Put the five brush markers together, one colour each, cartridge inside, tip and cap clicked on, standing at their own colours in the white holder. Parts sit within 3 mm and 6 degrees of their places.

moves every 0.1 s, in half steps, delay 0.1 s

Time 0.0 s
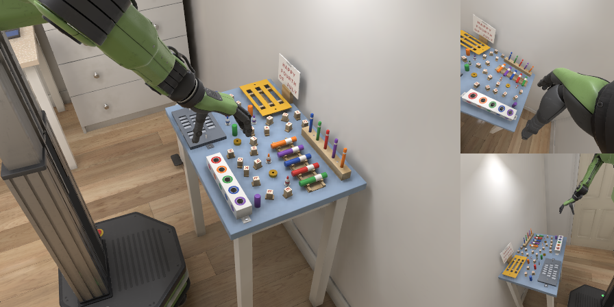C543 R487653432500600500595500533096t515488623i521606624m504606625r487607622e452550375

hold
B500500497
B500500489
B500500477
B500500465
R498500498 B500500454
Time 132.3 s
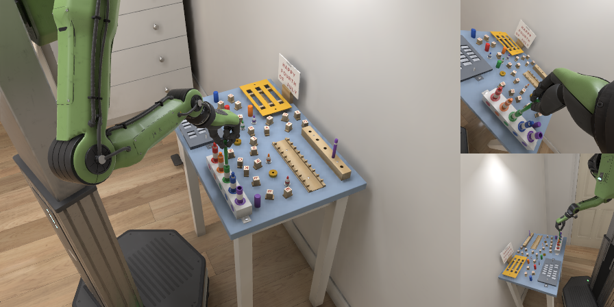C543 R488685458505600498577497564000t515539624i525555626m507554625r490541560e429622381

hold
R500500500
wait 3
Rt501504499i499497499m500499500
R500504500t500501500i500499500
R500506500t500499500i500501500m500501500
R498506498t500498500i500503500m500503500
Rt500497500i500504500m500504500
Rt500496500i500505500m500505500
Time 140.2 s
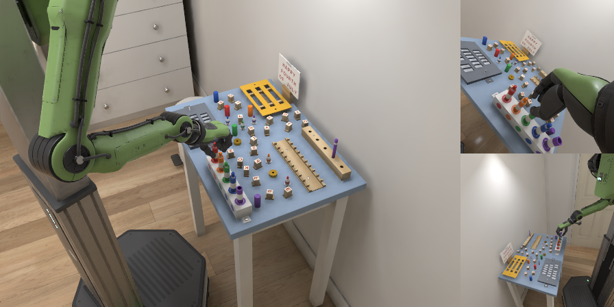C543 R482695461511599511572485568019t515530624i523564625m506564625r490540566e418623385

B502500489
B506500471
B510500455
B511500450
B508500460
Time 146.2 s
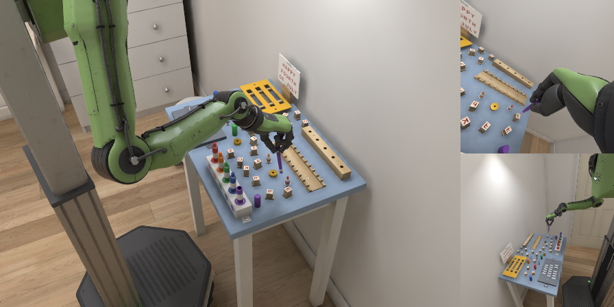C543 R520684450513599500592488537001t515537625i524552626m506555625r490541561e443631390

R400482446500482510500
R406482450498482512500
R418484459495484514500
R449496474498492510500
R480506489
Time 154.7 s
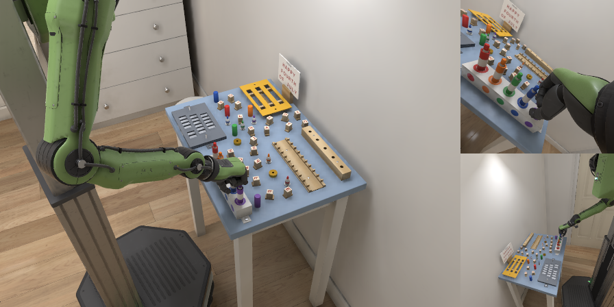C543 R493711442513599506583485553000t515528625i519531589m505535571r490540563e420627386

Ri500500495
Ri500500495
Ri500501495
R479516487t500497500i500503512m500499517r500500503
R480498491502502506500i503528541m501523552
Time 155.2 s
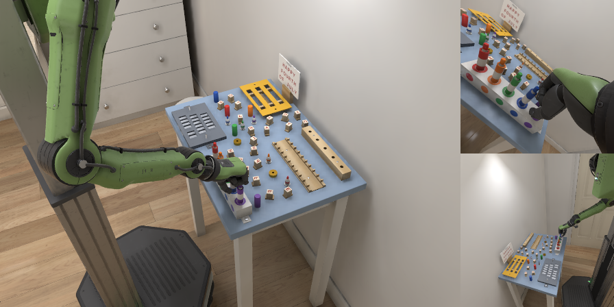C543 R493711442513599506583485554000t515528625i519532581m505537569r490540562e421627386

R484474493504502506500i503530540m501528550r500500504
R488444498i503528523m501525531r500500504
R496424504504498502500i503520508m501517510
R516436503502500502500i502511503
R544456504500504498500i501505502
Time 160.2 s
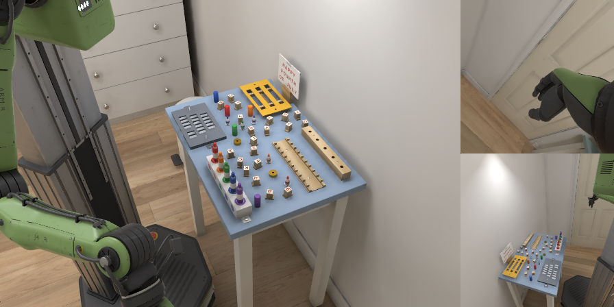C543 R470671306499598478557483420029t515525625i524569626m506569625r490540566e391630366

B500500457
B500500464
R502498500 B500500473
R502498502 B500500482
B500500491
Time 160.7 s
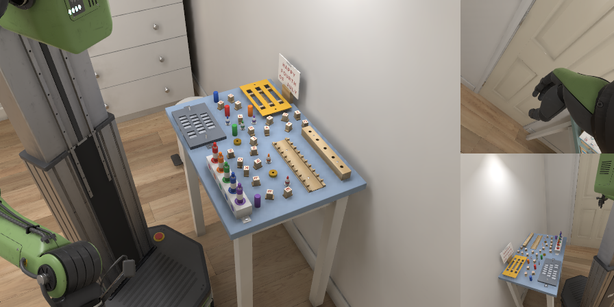C543 R450671297496598479546483413029t515525625i524569626m506569625r490540566e378630369

R504500500 B496500497
B486500500
B472500501
B459500501
B448500501
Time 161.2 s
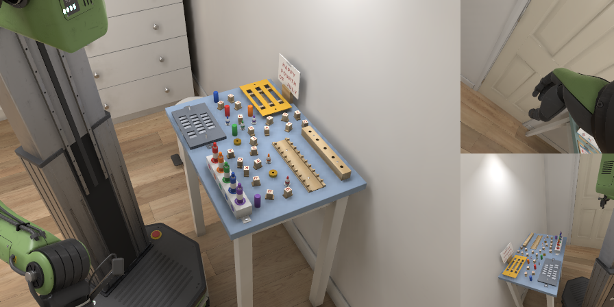C543 R443672300495598479545484412029t515525625i524569626m506569625r490540566e372630372

B440500501
B435500501
B433500501
B434500500
B438500500
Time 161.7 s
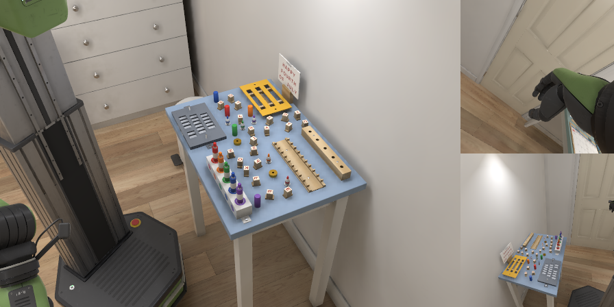C543 R416671318496598479545483412029t515525625i524569626m506569625r490540566e347630388

B445500500
B454500500
B466500500
B479500500
B492500501
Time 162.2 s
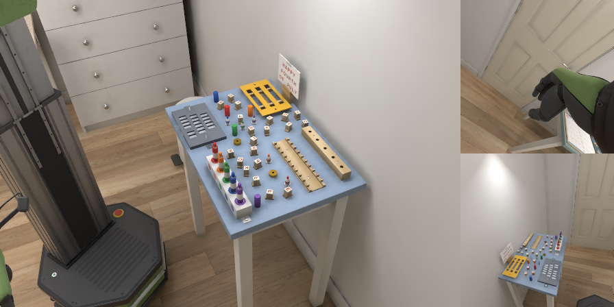C543 R395671332496598479545483413029t515525625i524569626m506569625r490540566e325630403

B499500506
B501500515
B501500525
B500500535
R500498504 B500500544
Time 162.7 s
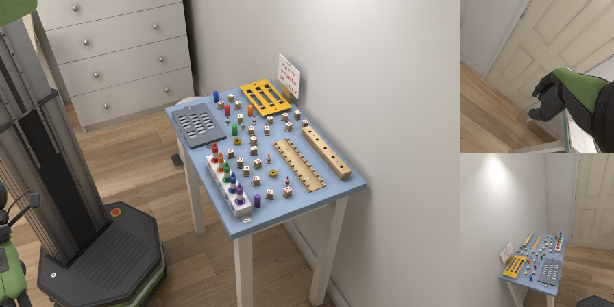C543 R403671334497598479550483415029t515525625i524569626m506569625r490540566e327630403

B500500553
R504500500 B500500561
R504500500 B500500568
R504500502 B500500574
B500500578
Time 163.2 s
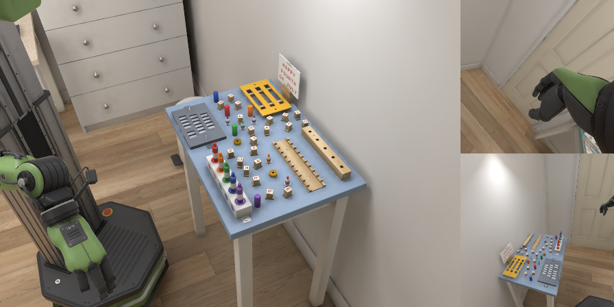C543 R435671350501598479566483427029t515525625i524569626m506569625r490540566e345630401

B500500582
B500500584
B500500586
R500500500500498500500 B500500587
B500500586
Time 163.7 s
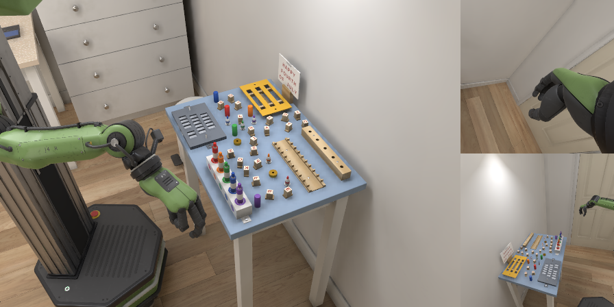C543 R473671383507598480585483450029t515525625i524569626m506569625r490540566e372630405

B500500584
R500498502500500500500 B500500580
B500500576
B500500570
R498500500 B500500563
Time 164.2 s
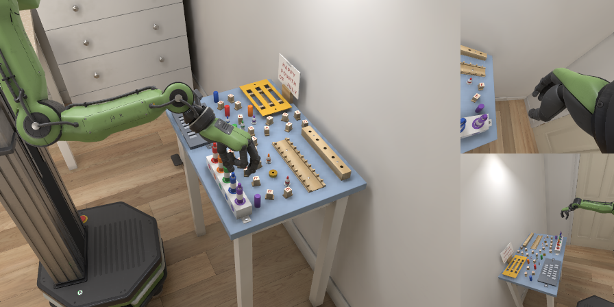C543 R500671424513598483596483476029t515525625i524569626m506569625r490540566e396630417

B500500556
R498500498 B500500548
B500500539
B500500530
B500500520
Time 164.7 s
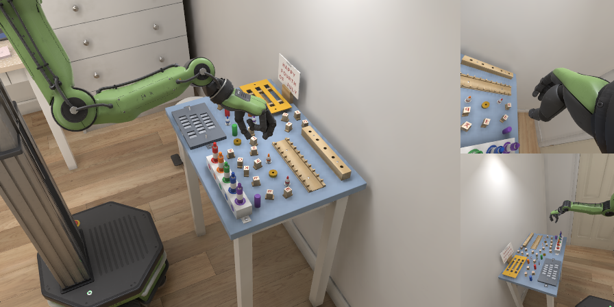C543 R510671452516598485598483494029t515525625i524569626m506569625r490540566e410630428

R498500498 B500500510
R498500496
hold
R500500500
hold
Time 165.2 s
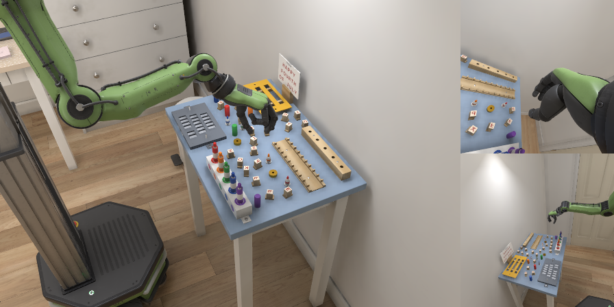C543 R510671456516598486598483496029t515525625i524569626m506569625r490540566e412630430

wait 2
R500502500500500500500
R500508500e500508500
R500520500e500522500
R500534500e500536500
R500546500e500544500
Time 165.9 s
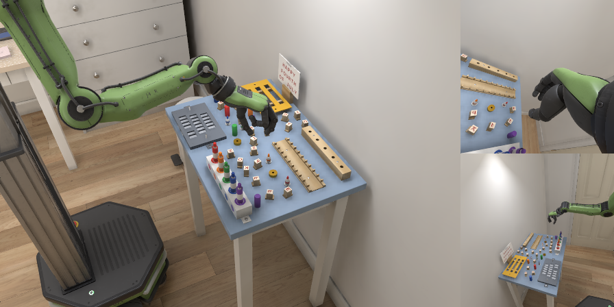C543 R510673456516598486598483496029t515525625i524569626m506569625r490540566e412632430

R500558500e498548502
R498556502e498550502
R498552502e500548502
R500546502e500546500
R500548500e500546500
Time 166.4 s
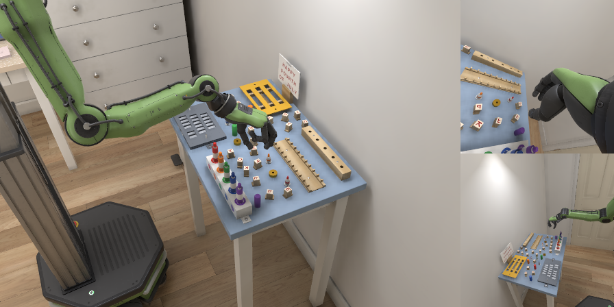C543 R510686456516598486599483496029t515525625i524569626m506569625r490540566e412644430

R500548500e500546500
R500548500e500548500
R500546502e500548500
R500546502e500546500
R500546502e500546500
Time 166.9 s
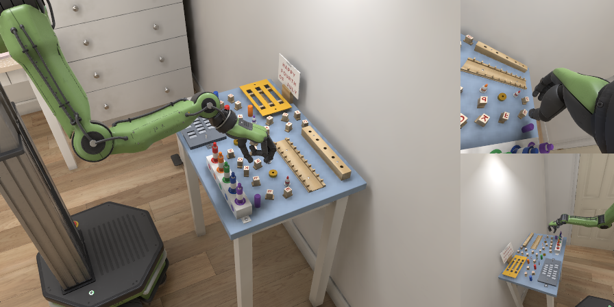C543 R510699456516598486599483496029t515525625i524569626m506569625r490540566e412656430

R500544500e500546500
R500534500e502544498
R500520500e502530498
R500508502
hold
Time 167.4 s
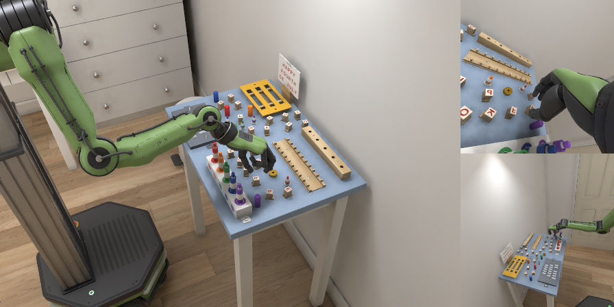C543 R510709456516598485598483496029t515525625i524569626m506569625r490540566e412667430

hold
hold
R528510503506510504500
R556520506510520510500
R582524511515528515500
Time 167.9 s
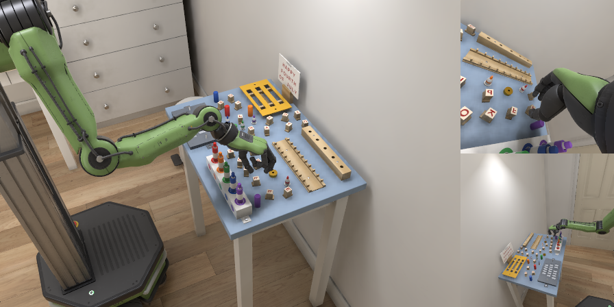C543 R512709456515598486598484494029t515525625i524569626m506569625r490540566e414668432

R588526512517532517500
R580522509517528515500
R562516507514520511500
R536514501508510504500
R512512498504504500500
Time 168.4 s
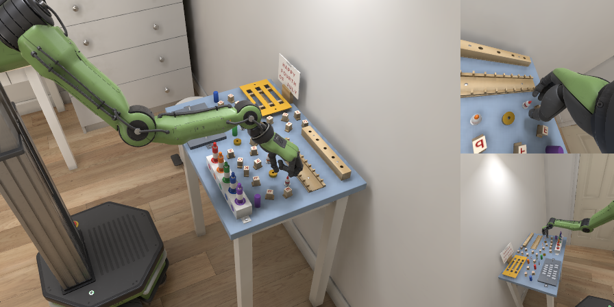C543 R531716460500600498595500470029t515525625i524569626m506569625r490540566e435660451

hold
R498502498
hold
hold
R500516500500496500500t500505500i500495500m500496500
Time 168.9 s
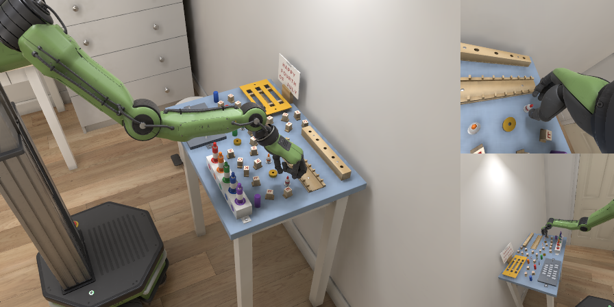C543 R533717460500600500595500468029t515525625i524569626m506569625r490540566e437658453

R498532500500494500500t500506500i500494500m500495500
R498540500500494500500t500506500i500494500m500495500
R500534500500494500500t500505500i500494500m500495500
R500526500t500505500i500494500m500495500
R500516500t500505500i500494500m500495500
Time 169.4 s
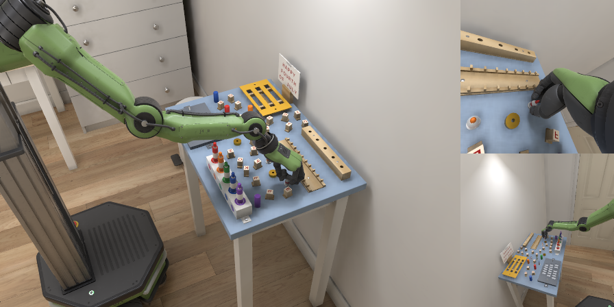C543 R533725460499600500596500472014t515532625i524561626m506562625r490540566e438658454

R500508500t500505500i500494500m500495500
Rt500501500i500497500m500495500
Rt500505498i499497499m500498499
R500498500t501513495i498495497m500496497r500500498
R500476500498500498500t502519493i498492496m499494496r500500497
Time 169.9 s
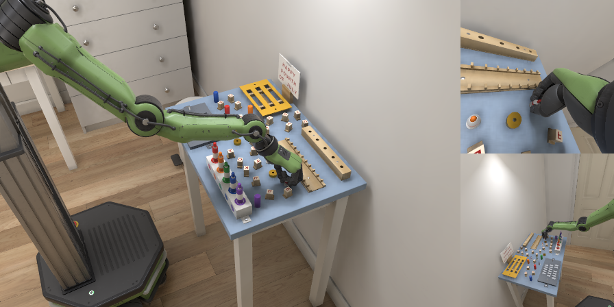C543 R533726460500600500596500473007t515535625i524556626m506558626r490540566e439657455

R496452502496500498500m499493496r500500497
R474444511496498500500i498491497r500500497
R447448524496496500500r500500497
R423454535496492500500m500492497r500500497
R410452538496488498500r500500497
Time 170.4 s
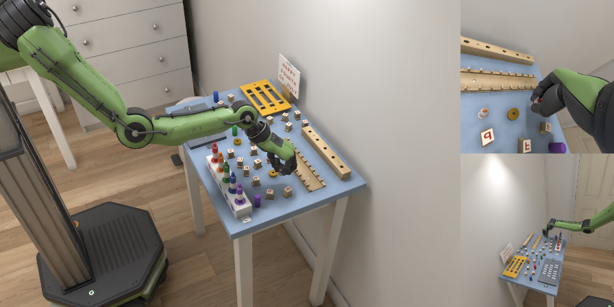C543 R526715463501600497597498474005t515537624i524556625m506558625r490541561e432662450

R404452540498488496500
R404452538498488496500r500501497
R404454538500486496500
R404456536500486496500
R402458536502486496500r500501499
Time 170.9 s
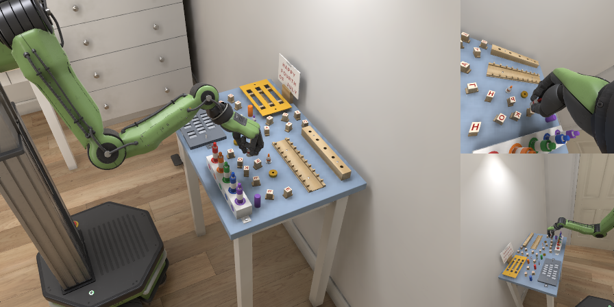C543 R502702471506600496599494486005t515537624i524556626m506558625r490541557e414671440

R402462536504486498500
R409472534504488502500
R421486531504490504500
R451500520504494504500
R482510509502496502500
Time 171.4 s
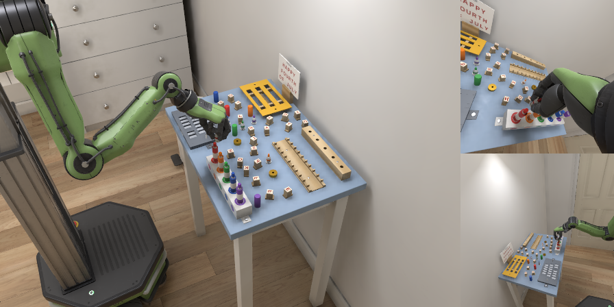C543 R479695478506600499600494496005t515537624i524556626m506558625r490542556e399674435

R498510504
R502508502
hold
hold
hold
hold
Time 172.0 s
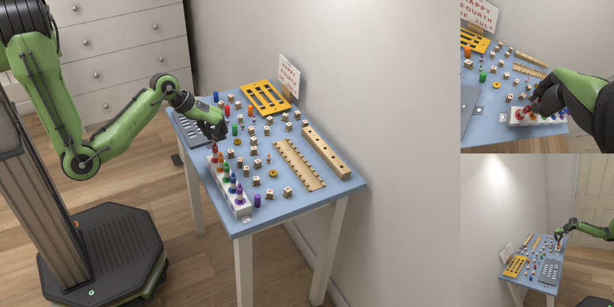C543 R478697479506600500600494497005t515537624i524556626m506558625r490542556e397675435

R500502502
R498508502500498502500
R498512502
R498512500
R500512500500498500500
R500512500
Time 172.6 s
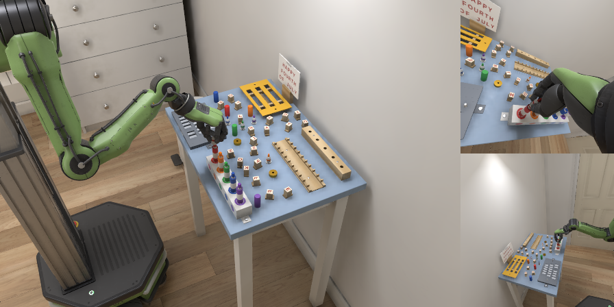C543 R478699479505600500600495498005t515537624i524556626m506558625r490542556e396675435

R500512500500498500500
R500512500
R500512500500498500500
R500512500
R498512500500498500500
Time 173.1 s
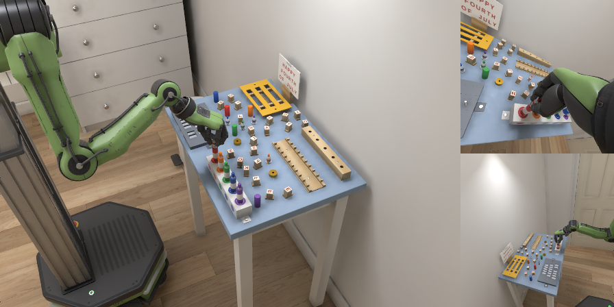C543 R478702479505600500600495500005t515537624i524556626m506558625r490542556e395675435

R498512500500498500500
hold
R500510498
hold
hold
R500500500
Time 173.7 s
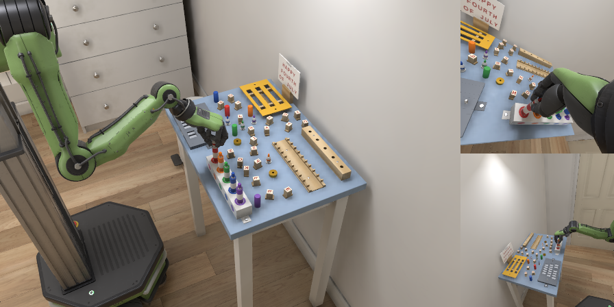C543 R478703479506600500600494501004t515537624i524556625m506558625r490542556e394675435

Rt502515495i498491496m500492496r499501500
hold
R500502500500500500500
R500502500
hold
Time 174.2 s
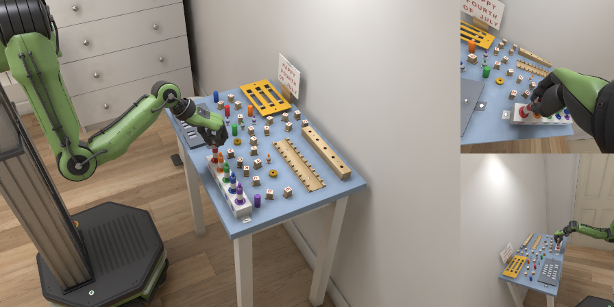C543 R478703479505600500600495501004t515537624i524555625m506558625r489543556e394675435

R500500498t501509497i499495498m500496498
R500498498500502502500t500501500i500499500m500499500
R500496498t500499500i500501500m500501500
R500494500500502500500t500498500i500503500m500503500
R500482500t500497500i500504500m500504500
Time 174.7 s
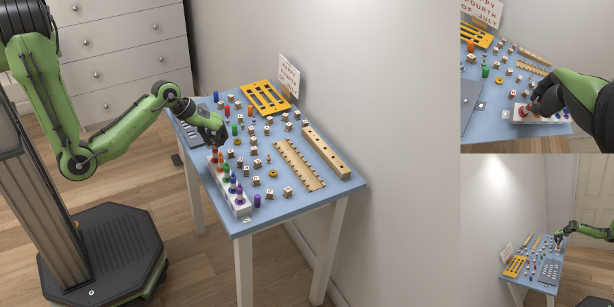C543 R478702479505600500600495500008t515535624i525557625m506559625r489543556e395675435

R500460500498502498500t500493500i500508500m500507500r500499502
R512446506500504496500t500491500i499510500m500508500r501498506
R535450515506510496500r501497507
R561476518512518496500r500498506
R583512515518522499500r500499504
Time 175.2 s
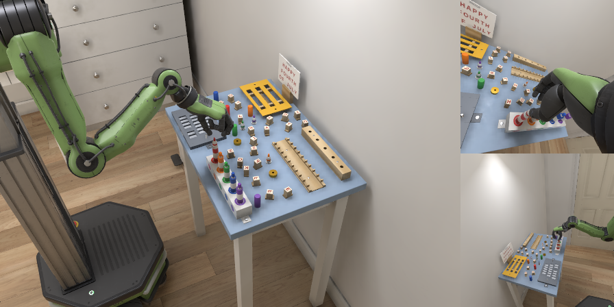C543 R483692481507600502600493494027t515526624i524568625m506568625r490540562e400675437

R594544510518524501500r500500503
R594558504518524501500
R592564500518524501500
R590566498518524501500
R584564497516522501500
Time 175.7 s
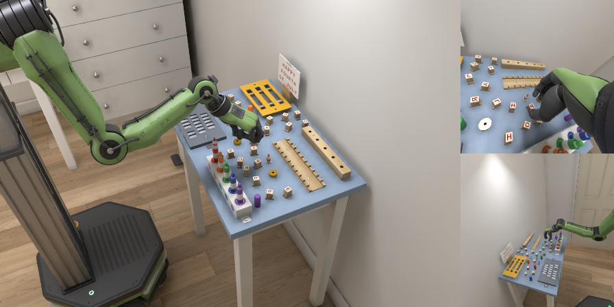C543 R506704484507598516596497473029t515525624i524569625m506569625r490540566e413673447

R576560497514518499500
R556548496510512498500
R528532495
R508516496
R500506496500500498500
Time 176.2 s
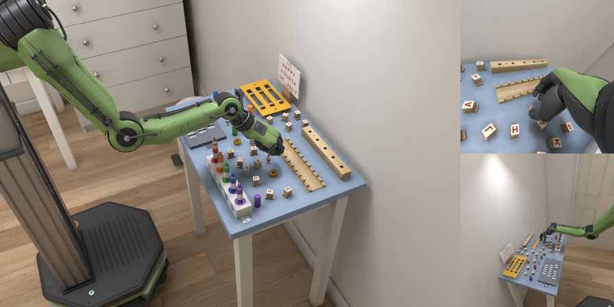C543 R520716485509597524593501462029t515525624i524569625m506569625r490540566e423669455

hold
hold
R500500500
R500508500t500505500i500496500m500495500
R500522502500498500500
R500534502500496500500t500505500i500496500m500495500
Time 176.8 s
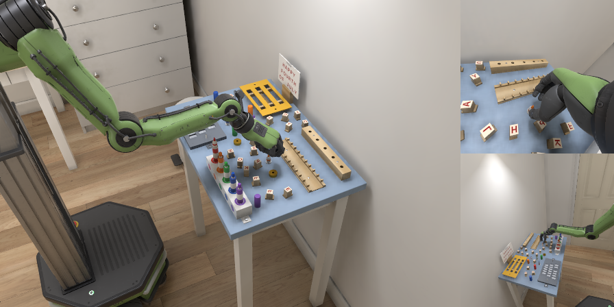C543 R520717484509597524593500462027t515526624i524568625m506568625r490540566e423670455

R500538502500496500500t500504500i500495500m500495500
R500534500500496500500t500504500m500495500
R500524500t500504500i500495500m500495500
R500514500t500504500i500495500m500495500
Rt500504500i500495500m500495500
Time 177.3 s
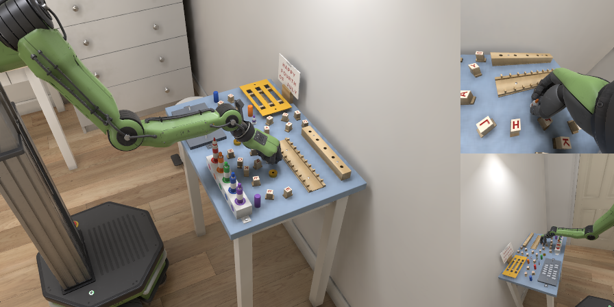C543 R520726485509597524594500465012t515533624i524561625m506559625r490540566e423670456

Rt500499500i500495500m501500500
Rt500504499i499499499m500499499
R498492500t501511496i499497498m500496497r500500498
R498468500498500498500t502517495i498495498m499493497r500500497
R490448496496500498500t501512496i499495498m500494498
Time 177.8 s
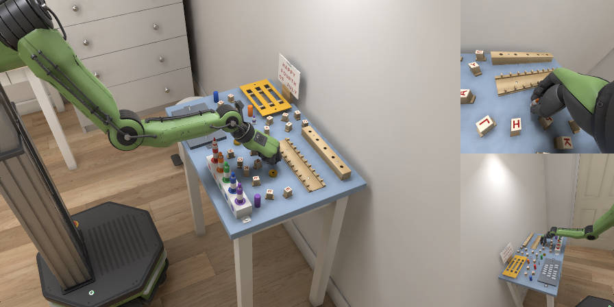C543 R520726485509597524594500465007t515535624i524557625m506557625r490540565e423670456

R471440487494502500500i499494498r500500497
R449440480494502502500t501509497m500494497r500500497
R431440473492502502500t501511497i499493498
R423442471492500500500t501513496m499493497r500500497
R419442471492500498500t502515495i498492497m499492496
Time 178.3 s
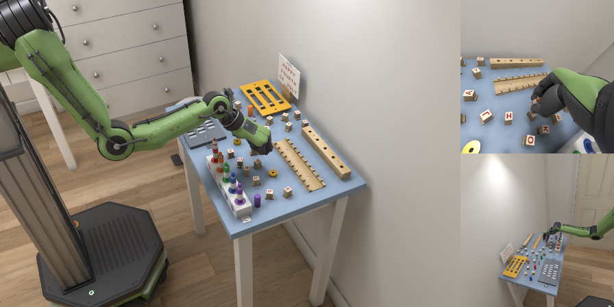C543 R511711480509598520593498464006t515536624i524558625m506557625r490540561e416672448

R419444471492500498500r500501497
R419444471490500500500
R421452473490502502500
R425466475490502504500r500501499
R441484480
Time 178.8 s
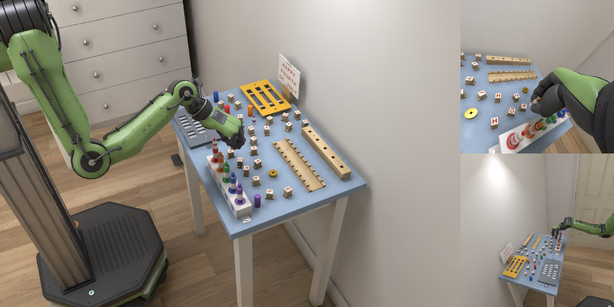C543 R491697472511599512593494464005t515537624i524557625m505556625r490541557e404671431

R468500489496500504500
R492510498498498502500t501512496i498493498m500494497r500501499
Rt501510497i499495498m500495498
R500506502i499494498
hold
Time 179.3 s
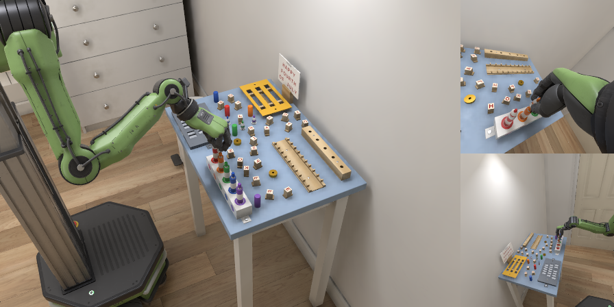C543 R483696468509599508593494465005t515537624i524558625m505556625r490543556e400670426

hold
hold
hold
R502504500500500500500
R500508500502500500500
R500510498
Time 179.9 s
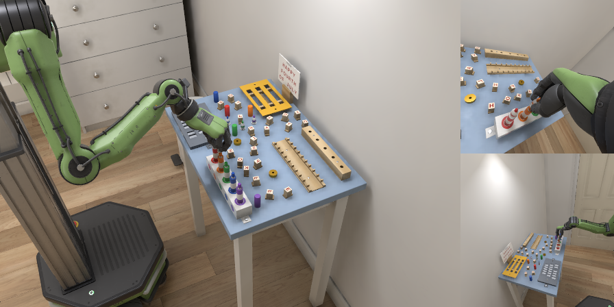C543 R483697469509599509593494465005t515536624i524557625m505556625r490543556e400670426

R500512498502500500500
R500512498
R500512500500498500500
R500510500500496500500
R500512502
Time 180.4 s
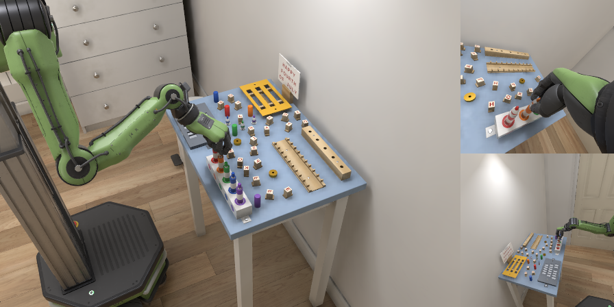C543 R483700468509599510593495465005t515536624i524557625m505556625r490543556e399670426

R498512500
R498512500500498500500
R500512500500496500500
R500512500
R500510500500498500500t501511496m500494497
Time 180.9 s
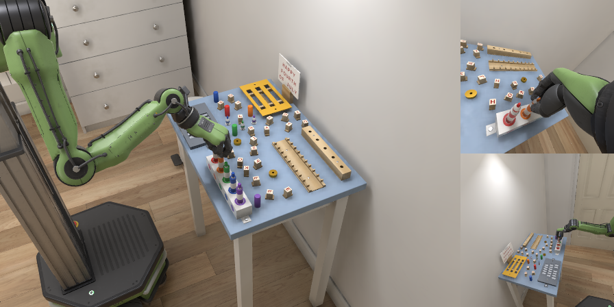C543 R483702468509599510594494467005t515536624i524557625m505556625r490543556e397670426

Rt501513495i498492497
R500508498t501514495m500492496
R500508498
Ri498492497
hold
R500506498t501509497i499495498m500495498
R500502498500502502500t500502500i500499500m500499500
R500498500t500499500i500501500m500501500
